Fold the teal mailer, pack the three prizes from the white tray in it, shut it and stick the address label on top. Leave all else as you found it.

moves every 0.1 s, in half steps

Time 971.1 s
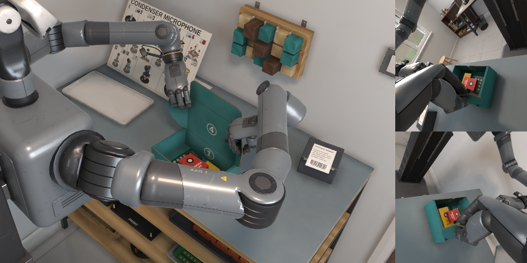C543 R544724472506598520404500527000t517534623i524548623m506552623r487556621e538666379 L499724520520598505479499598001t517465623i524450623m506445624r486436620e401676533

R470498510497564500500t502518494i500495498m500498499r500497499 L513498470499436502500t503472489i499509495m500508496
R475498513500564500500t502517494i499493497m500497499r500499500 L515498474500434500500t502477491i499509496m500509496e462490507
R477500517500566500500t502518493i499490495r500499500 L517500475500434500500i499510495r500502500e468486506
R477502520500566500500t502521492i499489494m500496498 L517500478500434500500
R477500520500560500500t502522491i499488494r500498499 L517500478501438498500
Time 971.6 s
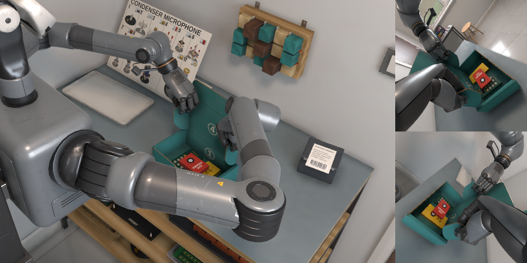C543 R538724476516598512436501577000t517535623i524548623m506551623r487554620e536660368 L502724514513598516427499569000t516463623i524450623m506448623r486441620e392674535

R485500513502538501500 L512500487500462497500
Rr500499500
Rm500498499 L504500501500496500500t506477491i499511495m500506497r500499501
hold
hold
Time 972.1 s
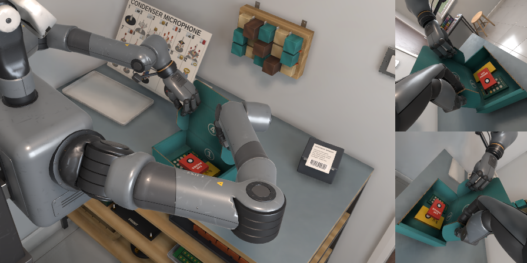C543 R537723477517598511445500584000t517535623i524549623m506551622r487553620e535659366 L503724512513598517420500560000t514463623i524450623m506448623r486443620e391674535

R502502497498488499500t502517494i499490496r500499500 L498498506500510500500t505482494i499508496m500504498r500499500
R508502493498476499500t501506499i500497499m500499500r500499500 L493498510500522500500t502494498i500503498m500501499r500499500
R510502490501468498500t500499500i500501500m500501500r500501500 L492500514500530500500t499500500i500499500m500499500
R513502490501464498500t500499500r500502500 L491500516502534501500t499501500i500499500m500499500r500499500
R516502489500456500500t500499500i500502500m500502500r500503500 L491500516502542501500t499502500i500498500m500498500r500498500
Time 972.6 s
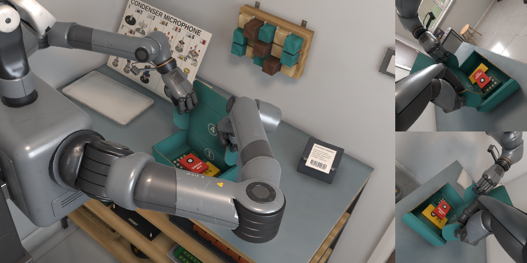C543 R539723474514598515427500568001t517533623i524550623m506551623r487553620e536660367 L501724514516598514437499577002t514466624i524449623m506447624r486442620e391673535

R520500490500450500500t500499499i500503500m500503500r500504500e508514529 L491500518499548502500t500502499i500497500m500498500r500497500
R519500492500454500500t500495499i501508500m500508500r499508500e508508529 L491498518499546502500t501505499i501493500m500493500r499494500
R516494492500462500500t500488500i502516501m500514501r499510500 L491492516500536500500t502511500i501486502m500487501r499489501
R506466489500478500500t500481500i502520501m500518502r499513501 L490466507500520500500t503518500i502481502m500483501r499489501
R499440484t500480500i502522501m500516501r499516501 L487440500t502518501i502480502m500482501r499486501e494468505
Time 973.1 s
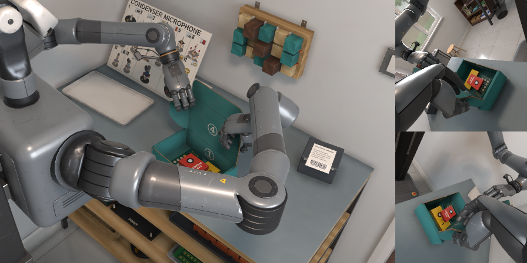C543 R542719472508598519409499542033t517518623i525568624m506568624r486567620e537662373 L499719518519598508463500593032t516480623i525432625m506431624r485430621e395673535

R503444477501504506500t500486501i502518501m500517501r498518501 L477444500493496500500t501514500i502483500m500483500r498483500
R516464469504512518500t500495500m500512500 L470464510481488495500t500507500i501489500r499488500
R541486453508528546500r499508500 L453488535454472491500r499494500
R558498441511542568500t500502500m500503500 L444498553433454489500r500499500
R551504453505550569500 L456504547430448500500m500499500r500501500
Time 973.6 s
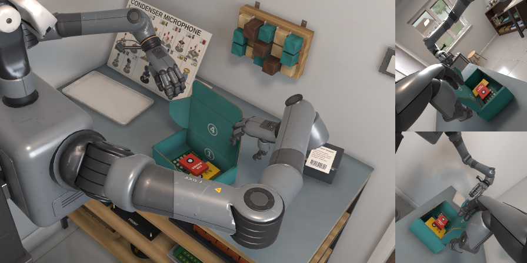C543 R549712461478594527428466560056t517510623i527583625m506583624r484583621e534660364 L488712524527594478443534575056t516490623i527418625m506417624r484416621e380674535

R531504476493548562500e493528480 L478504529439450511500
R516508495479542557500e496542495 L496508515444456520500
R515516506472538554500e500554507 L506514512445462529500
R516522515466534557500e498566516 L516522512442466536500
R515526519461530561500e499576532 L520526513440468540500
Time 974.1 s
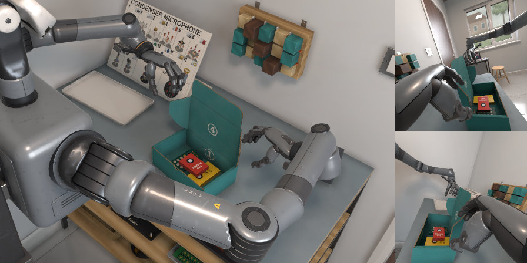C543 R553715461441577523479458588055t517511623i527583625m506583624r484583621e533672364 L489715527520578440412541525056t516490623i527418625m506417624r484417621e376679533

R513532525458528566500e500568546 L526530512436472544500
R511536531454524568500e499558557 L532536511434476548500
R508540539448522571500 L539542512431478551500e568540489
R505540544451518568500 L543542510432480549500e571544483
R503526530467512543500 L528528506456488532500e548530486
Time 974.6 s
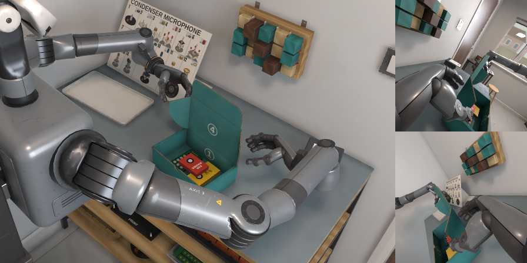C543 R554724470408536513513498599055t517511623i527583625m506583624r484583621e534686380 L498724528509536407400502491056t516490623i527418625m506417624r484417621e391687531

R500508510489504514500 L509508502486496512500
hold
hold
hold
R502502501
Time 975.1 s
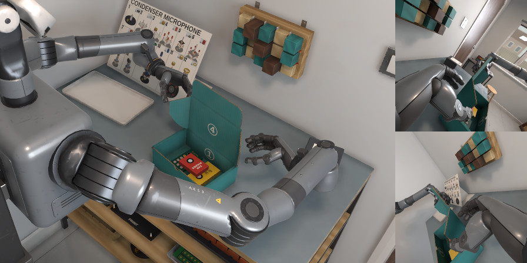C543 R554724470407534513514500599055t517511624i527583625m506583624r484583621e534687382 L498724528509534407401500490056t516490623i527418625m506417624r484417621e393688530

R502502501 L502502504
R500502500
R500500500 L500500500
hold
hold
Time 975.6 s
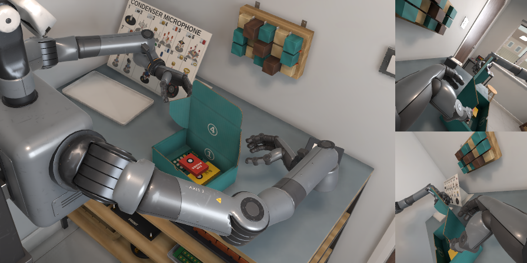C543 R554724470407534513514500599055t517511623i527583625m506583624r484583621e534687382 L498724528509535407401500490056t516490623i527418625m506417624r484417621e394688530

hold
R489500512 L511498486
R476500522 L522498474
R471500525 L526498469500500497500
R469500524501502498500 L524500468
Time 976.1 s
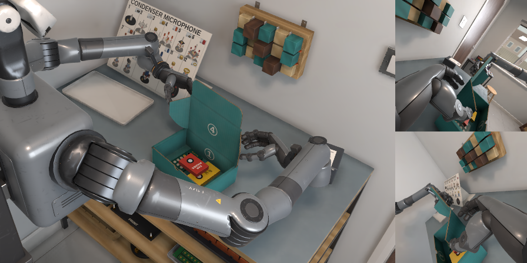C543 R549724475407534513514500599056t517510624i527583625m506583624r484583621e533687382 L503724523510534407400501490057t516491623i527418625m506417624r484417621e395689530

R469500521504502495500 L521500469504500495500
R468500519506500492500 L517500468508500493500t501498500
R467500517509500492500 L515502467510500490500t501495500
R470500513510500490500t500505500i500499500m500499500r500495500 L511502468510500490500
R473500502511500488500t500508500i500497500m500498500r501494500 L503502472511500488500e486500502
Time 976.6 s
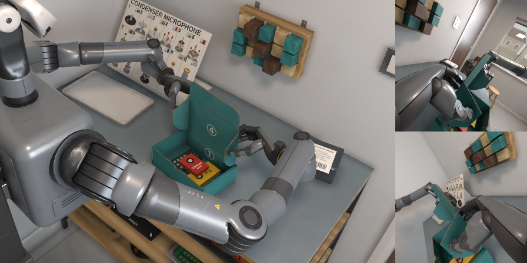C543 R541725479410541516514492599057t516509623i527583625m506582624r484581621e532689379 L507724515512540409401509491058t517491623i527417625m506417624r484417621e395691529

R476502495515500484500 L494502478515500484500
R478506486519500482500t501507500i500496500m500498500r500497500 L486504479520498480500t500496501
R475508481523500477500m500498500r500498500 L479508479523498477500
R473512477528500473500t501503500r500498500e479518451 L475512476525500474500t500496500
R472516474530500470500t500501500i500498500e473526449 L474516475527500471500t500496500
